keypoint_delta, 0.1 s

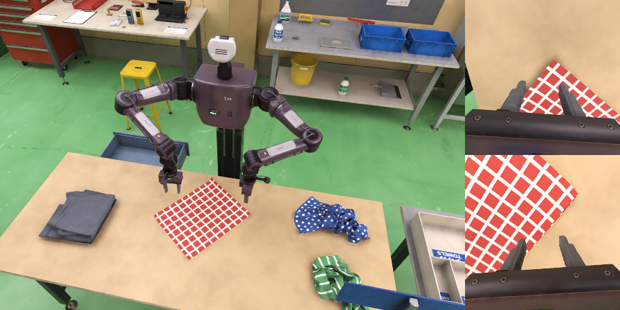R -293 1288 991, -2 99 -10, -100 -1 10, 54. L 92 1297 966, -2 100 -2, -26 -2 -97, 55. Base. Camera 2217, 1 72 70, 100 -1 0

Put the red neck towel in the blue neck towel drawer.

R461501470501498493503501506 L499500506507501502498498504 B500500500
